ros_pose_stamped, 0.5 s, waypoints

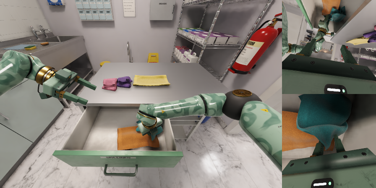R 497 -61 722, 17 -17 -97, 39 -89 23, 32. L 519 211 977, 0 -82 -57, 100 0 -1, 79. Base. Head 0 40. Camera 226 0 1221, 77 0 -64, 0 -100 0
right_pose: {position: {x: 0.4965, y: -0.0613, z: 0.7217}, orientation: {x: 0.970, y: 0.210, z: 0.067, w: 0.103}}
right_gripper: {position: 0.0316}
left_pose: {position: {x: 0.5186, y: 0.2109, z: 0.9775}, orientation: {x: 0.625, y: 0.627, z: -0.331, w: 0.327}}
left_gripper: {position: 0.0792}
base: {forward: 0.0000, left: 0.0000, turn_left: 0.000}
head: {pan: 0.000, tilt: 0.697}

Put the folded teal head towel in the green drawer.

right_pose: {position: {x: 0.4995, y: -0.0584, z: 0.7286}, orientation: {x: 0.970, y: 0.210, z: 0.066, w: 0.103}}
right_gripper: {position: 0.0297}
left_pose: {position: {x: 0.5186, y: 0.2107, z: 0.9776}, orientation: {x: 0.626, y: 0.627, z: -0.330, w: 0.327}}
base: {forward: 0.0002, left: 0.0000, turn_left: 0.000}
